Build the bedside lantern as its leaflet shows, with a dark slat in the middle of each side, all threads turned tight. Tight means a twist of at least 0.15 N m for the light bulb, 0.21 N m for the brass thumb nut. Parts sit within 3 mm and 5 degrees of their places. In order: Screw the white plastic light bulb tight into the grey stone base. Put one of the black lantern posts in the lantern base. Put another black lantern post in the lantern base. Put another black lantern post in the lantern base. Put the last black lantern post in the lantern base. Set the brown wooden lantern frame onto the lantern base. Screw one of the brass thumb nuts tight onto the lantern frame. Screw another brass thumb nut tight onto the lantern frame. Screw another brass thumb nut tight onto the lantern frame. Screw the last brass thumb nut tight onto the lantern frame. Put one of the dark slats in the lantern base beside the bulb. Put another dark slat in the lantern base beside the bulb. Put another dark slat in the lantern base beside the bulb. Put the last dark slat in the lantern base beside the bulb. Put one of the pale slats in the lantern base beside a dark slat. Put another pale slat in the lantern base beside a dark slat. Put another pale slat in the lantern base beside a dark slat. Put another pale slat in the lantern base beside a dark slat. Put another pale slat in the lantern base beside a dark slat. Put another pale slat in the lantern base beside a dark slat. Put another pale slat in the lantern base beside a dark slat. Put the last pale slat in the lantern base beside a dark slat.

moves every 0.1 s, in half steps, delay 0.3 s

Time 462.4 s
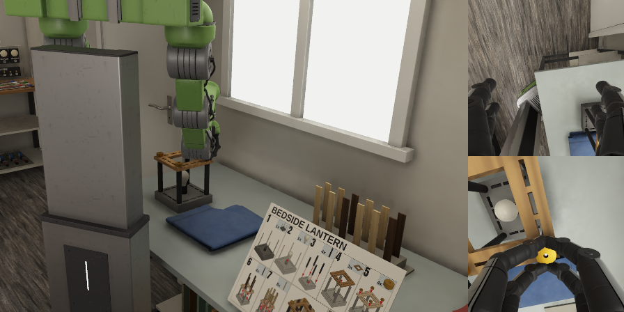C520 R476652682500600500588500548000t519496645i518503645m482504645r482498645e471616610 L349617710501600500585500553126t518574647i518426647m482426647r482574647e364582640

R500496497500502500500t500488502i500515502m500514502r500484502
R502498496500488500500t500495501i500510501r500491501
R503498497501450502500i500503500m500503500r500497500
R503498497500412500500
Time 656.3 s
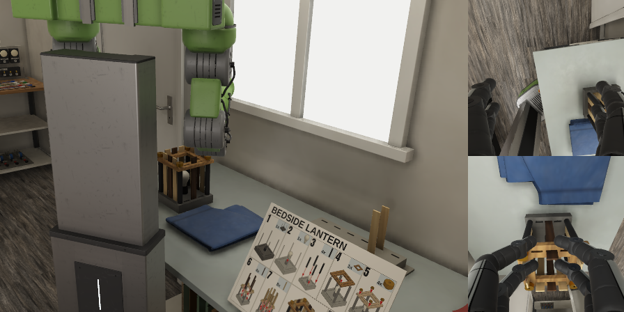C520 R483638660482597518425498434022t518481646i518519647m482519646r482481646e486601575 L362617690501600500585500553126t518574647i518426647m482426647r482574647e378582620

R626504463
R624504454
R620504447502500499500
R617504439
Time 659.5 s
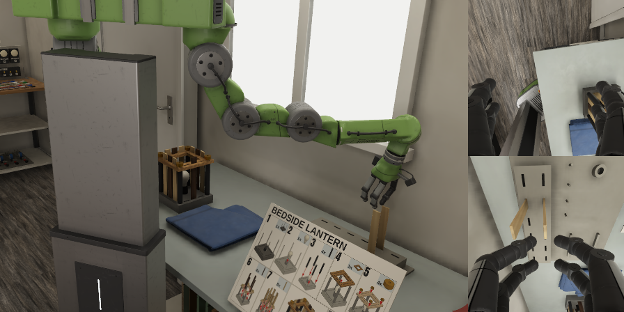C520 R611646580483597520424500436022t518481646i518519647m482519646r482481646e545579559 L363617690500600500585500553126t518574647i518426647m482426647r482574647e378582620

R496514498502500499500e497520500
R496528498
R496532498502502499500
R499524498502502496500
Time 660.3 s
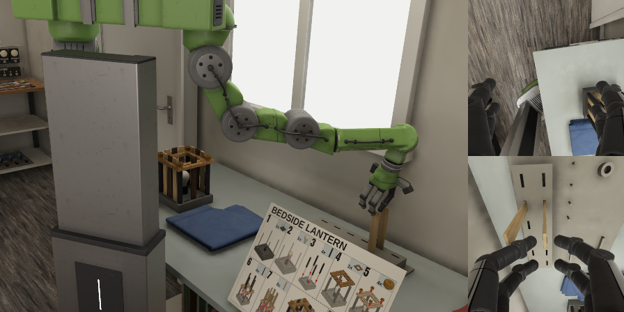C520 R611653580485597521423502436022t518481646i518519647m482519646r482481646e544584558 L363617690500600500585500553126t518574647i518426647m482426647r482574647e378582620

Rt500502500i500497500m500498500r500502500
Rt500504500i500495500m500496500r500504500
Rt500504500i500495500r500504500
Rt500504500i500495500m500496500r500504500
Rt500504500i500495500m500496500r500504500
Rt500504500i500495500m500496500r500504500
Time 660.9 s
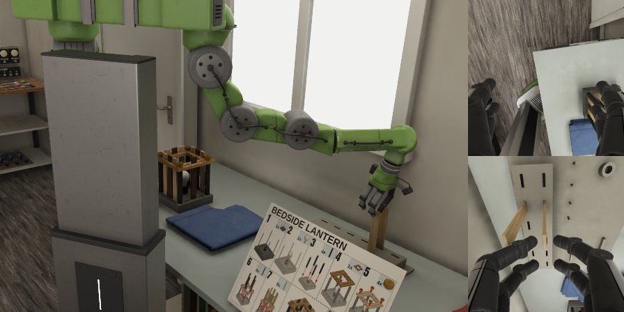C520 R611653580485597521423502436018t518482646i518517647m482518646r482483646e544585558 L363617690500600500585500553126t518574647i518426647m482426647r482574647e378582620

Rt500504500i500495500m500496500r500504500
Rt500504500i500494500m500496500r500504500
Rt500504500i500495500m500496500r500505500
Rt500499500i500499499m500496500r500505500
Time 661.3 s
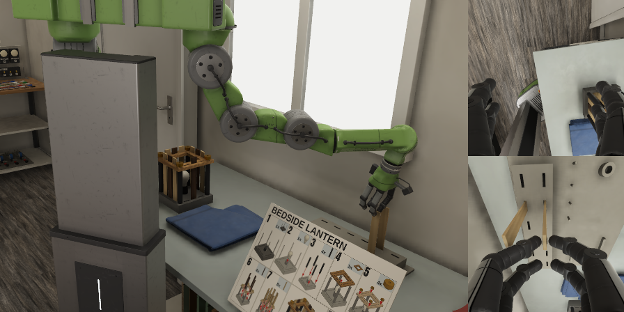C520 R611653580485597521423502436007t518488646i518511647m482513646r482487646e544585558 L363617690500600500585500553126t518574647i518426647m482426647r482574647e378582620

Ri500500499m500496500r500505500
Rm500496500
Rt500511496i500485493m500488494r500512494
Rt500521490i500471484m500475485r500525484
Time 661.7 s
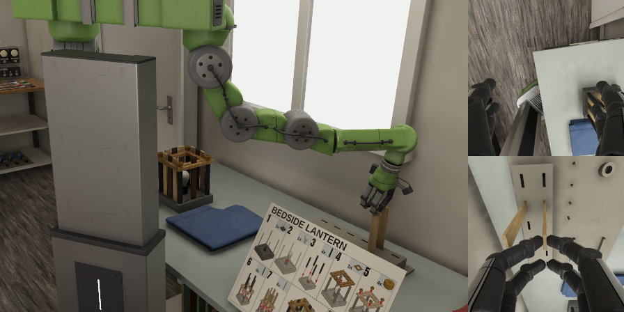C520 R611653580485597521423502436003t518489647i518508647m482508646r482493647e544585558 L363617690500600500585500553126t518574647i518426647m482426647r482574647e378582620

Rt500527484i500463474m500466475r500534474
R499494498t500526485m500467477r500533476
R499488498i500464475
R496470498
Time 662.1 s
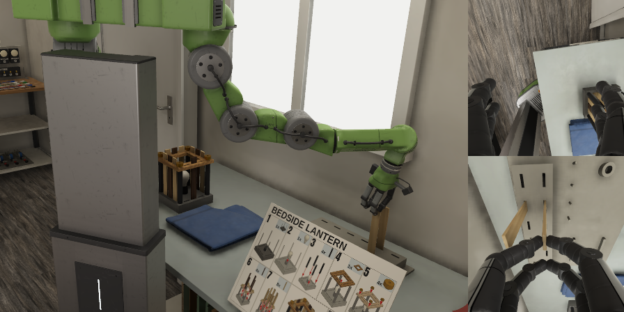C520 R611653580485597521423502436000t518491646i518506646m482506646r482495646e544585558 L363617690500600500585500553126t518574647i518426647m482426647r482574647e378582620

R496446498r500532477
R499412498
R496386498
R496372498
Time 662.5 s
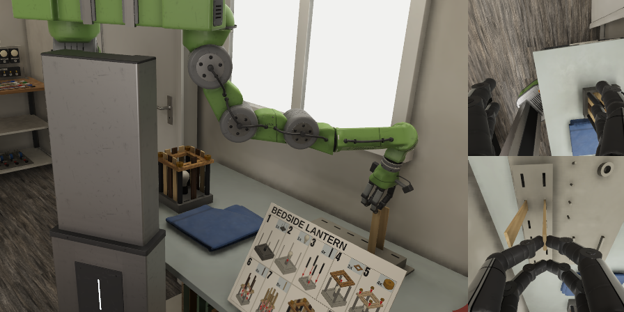C520 R611649580485597521423502436000t518492646i518506646m482505645r482496645e543583558 L363617690500600500585500553126t518574647i518426647m482426647r482574647e378582620

R496368498
R496366501
R491372511501502502500e508430506
R470404544501512502500
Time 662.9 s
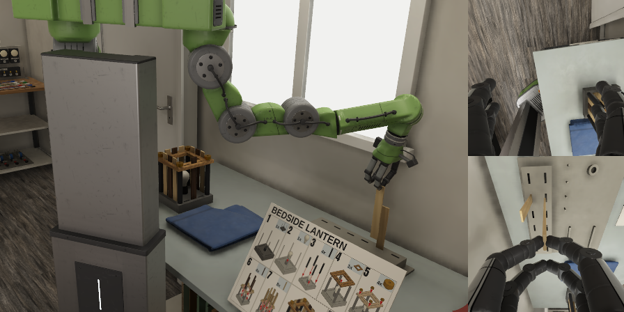C520 R611628580486597521423503436000t518492646i518506646m482505645r482496645e543574558 L363617690500600500585500553126t518574647i518426647m482426647r482574647e378582620

R447444580500520503500
R430474600500526503500
R425490609498530501500e446530541
R421498610500530503500e444530540
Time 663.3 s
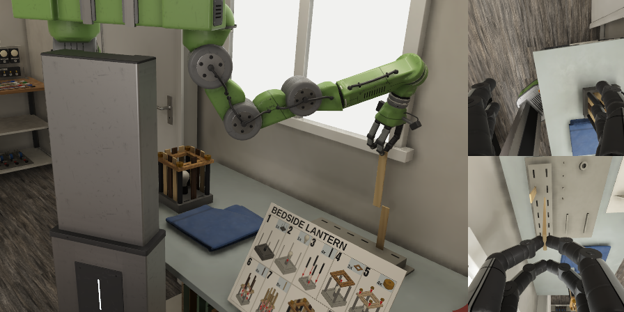C520 R607601586487597523419503441000t518492646i518506646m482505645r482496645e540561562 L363617690500600500585500553126t518574647i518426647m482426647r482574647e378582620

R418498604501530502500
R415498597501530502500
R409498594501530502500
R402500589500530503500
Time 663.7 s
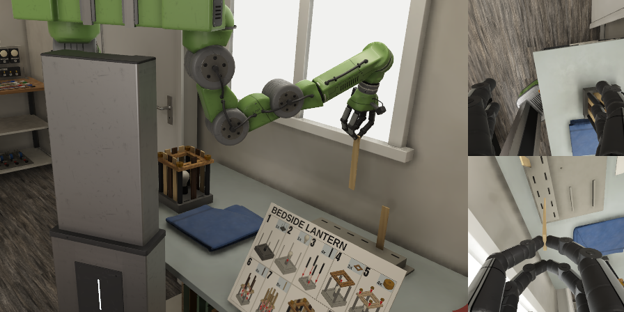C520 R593599607491597524410502458000t518492646i518506646m482505645r482496645e531566569 L363617691500600500585500553126t518574647i518426647m482426647r482574647e378582620

R398500584500532503500
R395500580501532502500
R392500574501530502500
R387498568501532502500
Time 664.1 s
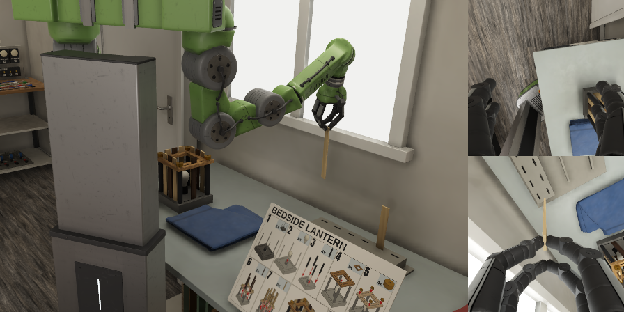C520 R571599631498597525402502483000t518492646i518506646m482505645r482496645e516577577 L363617690500600500585500553126t518574647i518426647m482426647r482574647e378582620

R386498564501532502500
R384498558500532503500
R381500552500532503500
R377500547501532502500
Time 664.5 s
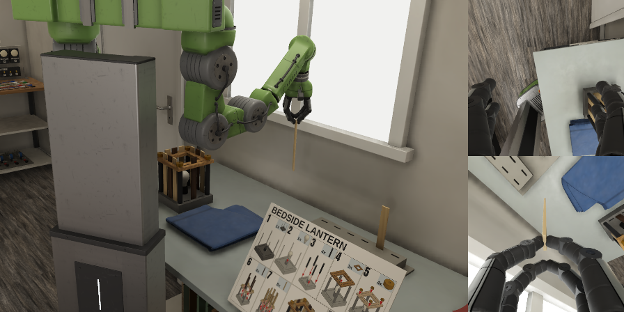C520 R551599646503597525400502504000t518492646i518506646m482505645r482496645e507582581 L362617691500600500585500553126t518574647i518426647m482426647r482574647e378582620

R376500543501532502500
R375498536500534503500
R376498530503534503500
R372498523503532503500
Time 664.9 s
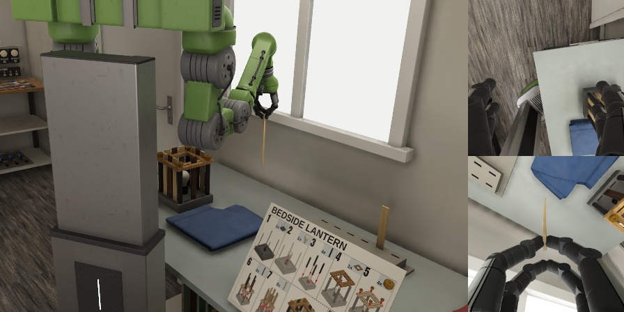C520 R525599658509597524404502528000t518492646i518506646m482505645r482496645e495584585 L362617691500600500585500553126t518574647i518426647m482426647r482574647e378582620

R371500518500532503500
R371500513500532503500
R370498508501532502500
R378500505501530502500
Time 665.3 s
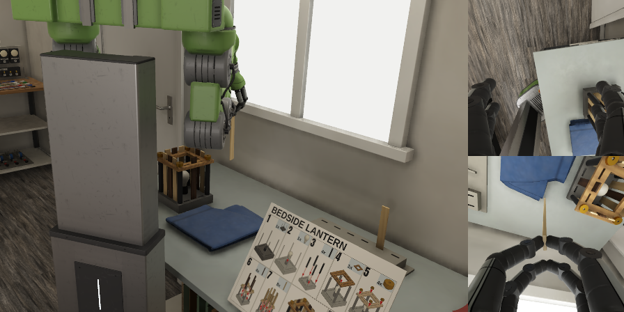C520 R494599666515597521415501553000t518492646i518506646m482505645r482496645e481581589 L362617691500600500585500553126t518574647i518426647m482426647r482574647e378582620

R392504503501528502500
R432518500503518503500
R470528499503508503500e488516505
R495522497500502503500
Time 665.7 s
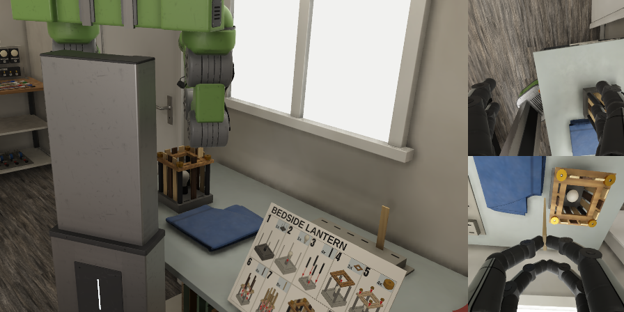C520 R466600668519597517430501572000t518492646i518506646m482505645r482496645e470576593 L362617691501600500585500553126t518574647i518426647m482426647r482574647e378582620

hold
hold
R502498499
hold
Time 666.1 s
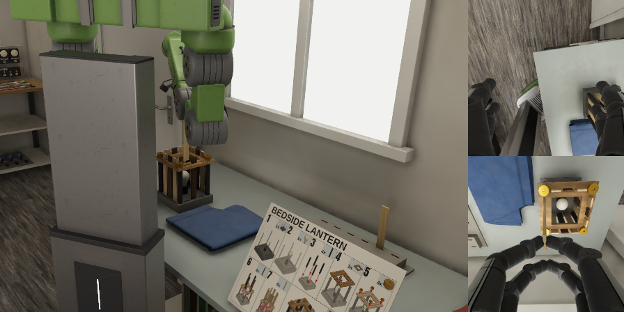C520 R459604669520597516435501576000t518492646i518506646m482505645r482496645e468578593 L362617691501600500585500553126t518574647i518426647m482426647r482574647e378582620

hold
R503502497
R506506498500502500500
R507508499
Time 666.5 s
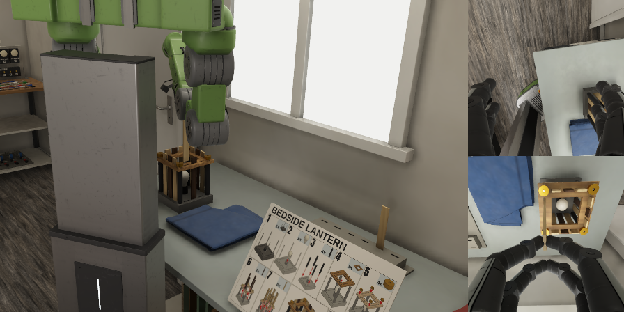C520 R459604669519597516435500576000t518492646i518506646m482505645r482496645e468578593 L362617691501600500585500553126t518574647i518426647m482426647r482574647e378582620

R504508499e500502503
R502508499e500502500
R500510497e498504501
R502510496e500506500
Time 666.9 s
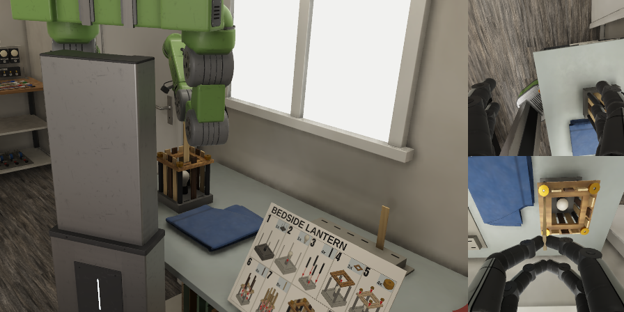C520 R460606669520597516435501576000t518492646i518506646m482505645r482496645e469579593 L362617691501600500585500553126t518574647i518426647m482426647r482574647e378582620

R502508496e500504500
R502508496e500502500
R502508496e500502500
R502508496e500502500
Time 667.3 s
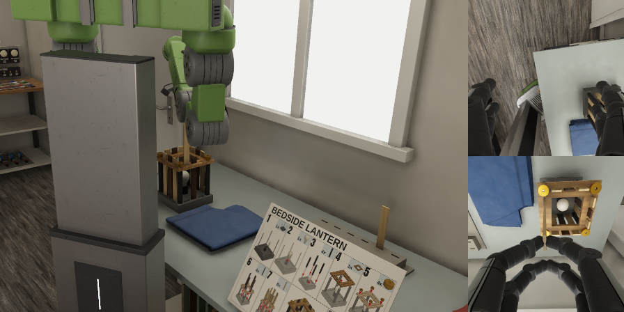C520 R460608670520597516435501576000t518492646i518506646m482505645r482496645e469580593 L362617691501600500585500553126t518574647i518426647m482426647r482574647e378582620

Re498504501
R503500497
hold
R502500499
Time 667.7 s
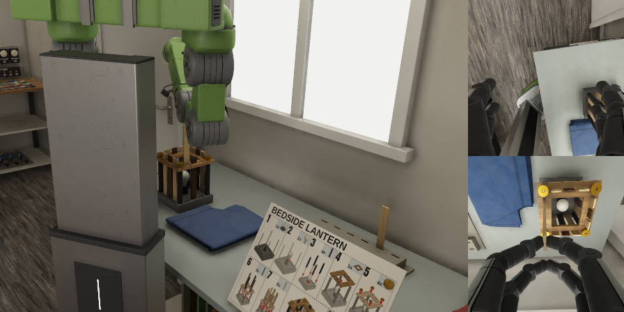C520 R460609669519597516435500576000t518492646i518506646m482505645r482496645e469580592 L362617690501600500585500553126t518574647i518426647m482426647r482574647e378582620

hold
R502500496
hold
R502496496
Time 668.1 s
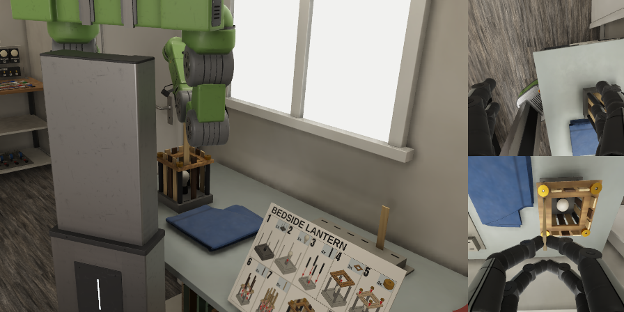C520 R460608670519597516435500576000t518492646i518506646m482505645r482496645e469580592 L362617691501600500585500553126t518574647i518426647m482426647r482574647e378582620

R503486497
R503478497
R500478497
R500484497
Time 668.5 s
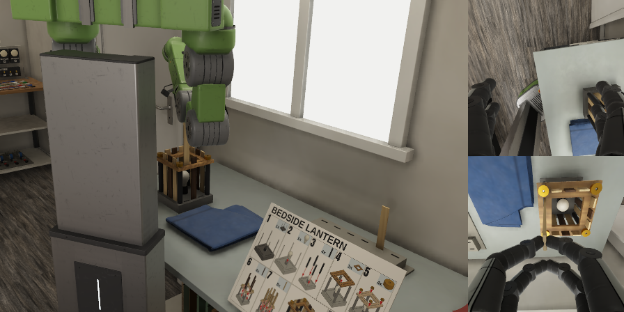C520 R460608669520597516435501576000t518492646i518506646m482505645r482496645e469580592 L362617690501600500585500553126t518574647i518426647m482426647r482574647e378582620

R502492496
hold
hold
hold
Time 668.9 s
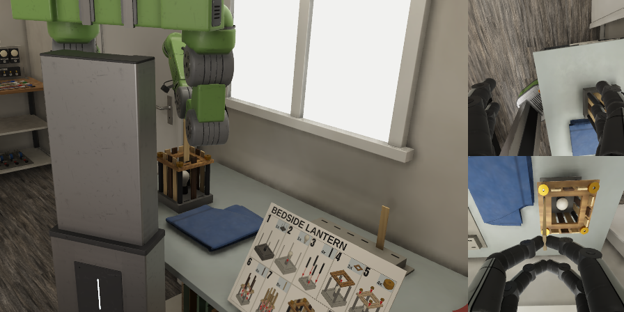C520 R460605670520597516435501576000t518492646i518506646m482505645r482496645e469577593 L362617691501600500585500553126t518574647i518426647m482426647r482574647e378582620

hold
hold
R503498495
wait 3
R503500497
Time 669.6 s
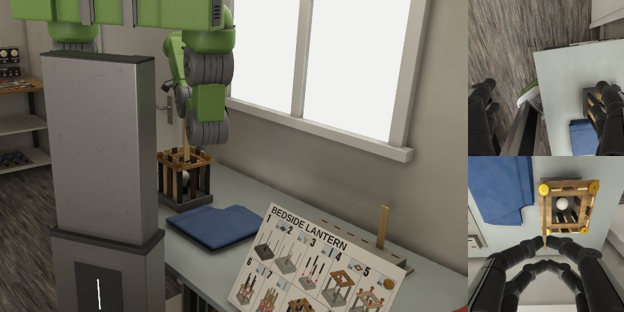C520 R460604669520597516435501576000t518492646i518506646m482505645r482496645e469576592 L362617691501600500585500553126t518574647i518426647m482426647r482574647e378582620

R503504497
R502508496
R502510496
R502510496
R502508496
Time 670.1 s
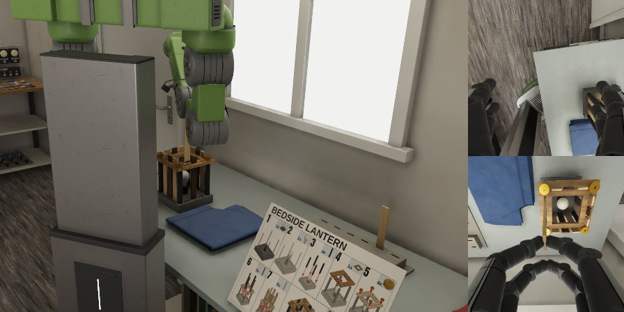C520 R460605669520597516435501576000t518492646i518506646m482505645r482496645e469577592 L362617691501600500585500553126t518574647i518426647m482426647r482574647e378582620

R502508496
R500510497
R500510497
R500508497
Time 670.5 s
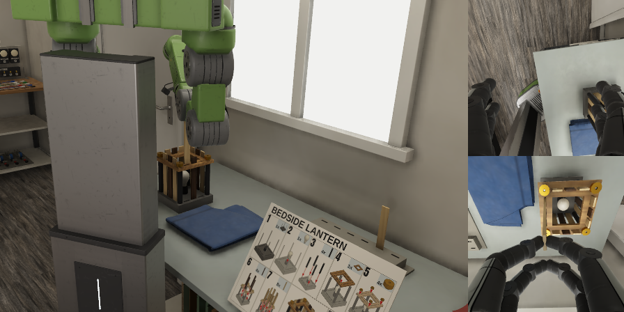C520 R460607669519597516435501576000t518492646i518506646m482505645r482496645e469579592 L362617691501600500585500553126t518574647i518426647m482426647r482574647e378582620

R502506496
hold
hold
hold
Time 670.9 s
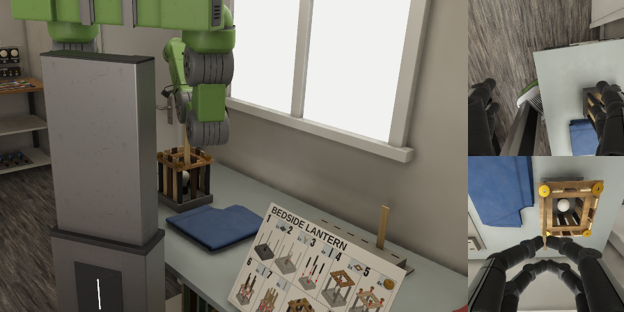C520 R460610669520597516435501576000t518492646i518506646m482505645r482496645e469581592 L362617691501600500585500553126t518574647i518426647m482426647r482574647e378582620

R503524497e502510496
R503550497e503524492
R502570496
R500580497
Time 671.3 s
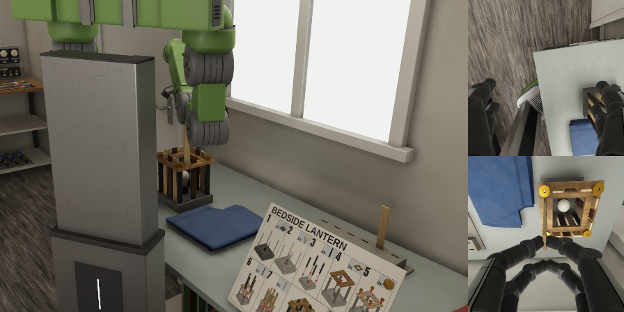C520 R460610669520597516435501576000t518492646i518506646m482505645r482496645e469581592 L362617691501600500585500553126t518574647i518426647m482426647r482574647e378582620

R502586496
R502580496
R502566496
R500552497
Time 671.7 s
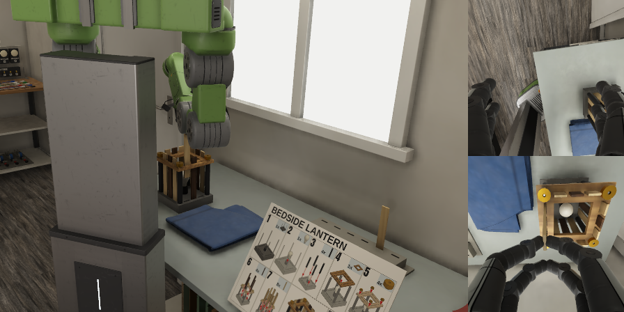C520 R460626669520597515436501576000t518492646i518506646m482505645r482496645e470592589 L362617691501600500585500553126t518574647i518426647m482426647r482574647e378582620

R500544497
R502538496
R502530496
R503520497
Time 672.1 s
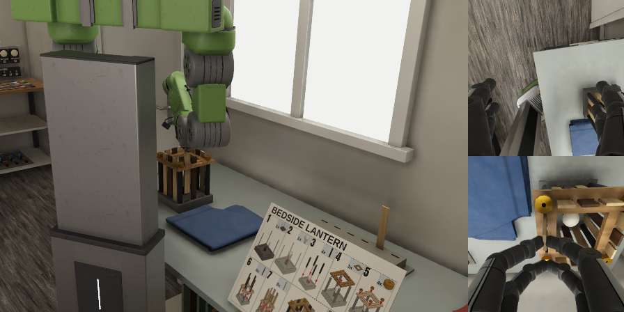C520 R460641669520597516436501576000t518492646i518506646m482505645r482496645e470599587 L362617691501600500585500553126t518574647i518426647m482426647r482574647e378582620

R502514499
R502512496
R502506496
hold
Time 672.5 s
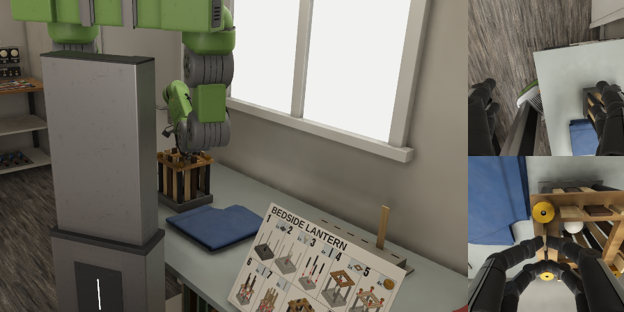C520 R460646669520597516435501576000t518492646i518506646m482505645r482496645e471601587 L362617691501600500585500553126t518574647i518426647m482426647r482574647e378582620

hold
Rt500513494i500480490m500482491r500518491
Rt500499500i500499500m500499500r500501500
Ri500501500m500501500r500499500
Rt500499500i500501500m500502500r500498500
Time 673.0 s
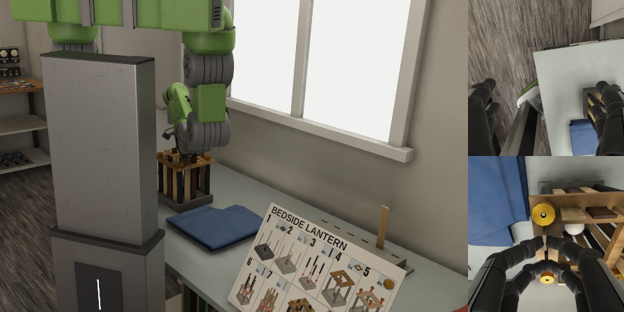C520 R460648669520597516435500576000t518492646i518506646m482505645r482496645e471602586 L362617691501600500585500553126t518574647i518426647m482426647r482574647e378582620

Rt500499499i500501499m500503500r500497500
Rt500498499i500502499m500504500r500496500
Rt500497499i500503499m500504500r500496500
Rt500498500i500503500
Ri500504501m500503501r500496501
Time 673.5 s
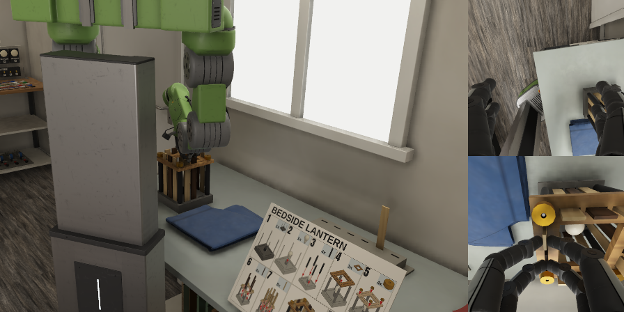C520 R460648669520597516435501576004t518489646i518509646m482507645r482494645e471602586 L362617691501600500585500553126t518574647i518426647m482426647r482574647e378582620

Rt500500501m500504501r500496501
Rr500496501
Rt500499501r500497501
Ri500501500
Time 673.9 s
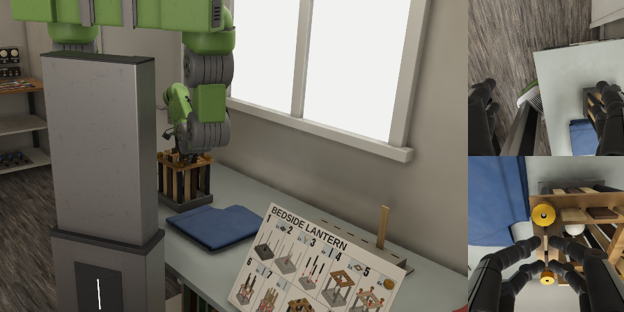C520 R460648669520597516435501576010t518486646i518512646m482511646r482490646e471602586 L362617691501600500585500553126t518574647i518426647m482426647r482574647e378582620

hold
Rm500501500r500499500
R500492497t500495500i500505500m500505500r500495500
R502482496r500495500
R503468497
R505454496500502500500
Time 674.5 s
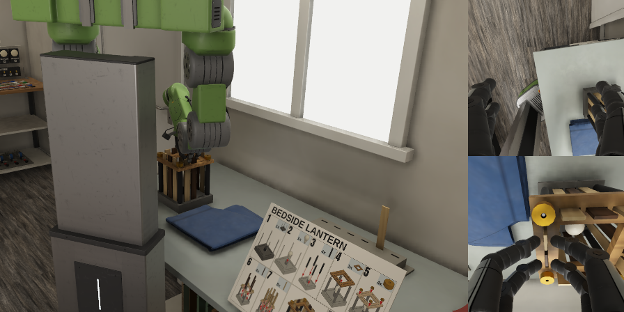C520 R460648669520597516435501576013t518486647i518514647m482514646r482486647e471602586 L362617691501600500585500553126t518574647i518426647m482426647r482574647e378582620

R528452492500508500500
R567466482500518500500
R600482475500526500500e533494480
R617496471500530500500e536500477
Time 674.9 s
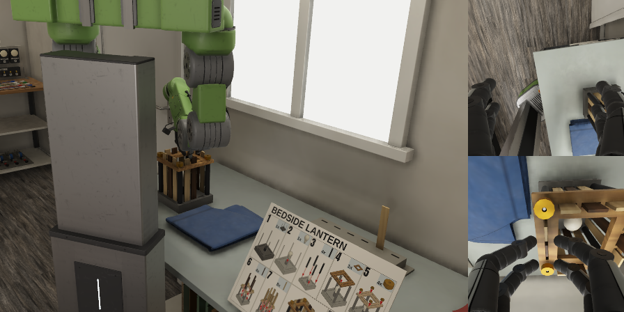C520 R461640668520597516436500577022t518481647i518519647m482518646r482482647e471599587 L362617691501600500585500553126t518574647i518426647m482426647r482574647e378582620

R621502470499530498500e534504479
R622506467499532498500e533506483
R620502465500534497500e531506484
R618504462500532497500e530506485
